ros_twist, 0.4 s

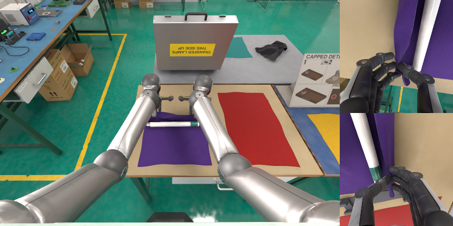R 661 -138 855, 15 1 -99, 99 -3 15, 0, tips 0 -20 143, 23 -6 144, 0 -2 145, -23 -6 143. L 665 77 855, 13 0 -99, -99 2 -13, 0, tips 0 12 142, 23 -14 145, 0 -6 145, -23 7 143. Base. Head 0 52. Camera 131 -1 1523, 62 0 -79, 0 -100 0

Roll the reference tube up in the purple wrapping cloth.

right_twist: {linear: {x: -0.026, y: -0.003, z: 0.011}, angular: {x: -0.02, y: -0.15, z: 0.00}}
right_gripper: {position: 0.000}
right_thumb: {thumb_x: 0.000, thumb_y: 0.000, thumb_z: 0.000}
right_index: {index_x: 0.000, index_y: 0.000, index_z: 0.000}
right_middle: {middle_x: 0.000, middle_y: 0.000, middle_z: 0.000}
right_ring: {ring_x: 0.000, ring_y: 0.000, ring_z: 0.000}
left_twist: {linear: {x: -0.030, y: 0.001, z: 0.010}, angular: {x: -0.02, y: -0.17, z: 0.00}}
left_gripper: {position: 0.000}
left_thumb: {thumb_x: 0.000, thumb_y: -0.003, thumb_z: 0.000}
left_index: {index_x: 0.000, index_y: 0.000, index_z: 0.000}
left_middle: {middle_x: 0.000, middle_y: 0.003, middle_z: -0.001}
left_ring: {ring_x: 0.000, ring_y: 0.000, ring_z: 0.000}
cmd_vel: {linear: {x: 0.000, y: 0.000}, angular: {z: 0.000}}
head: {pan: 0.00, tilt: 0.00}
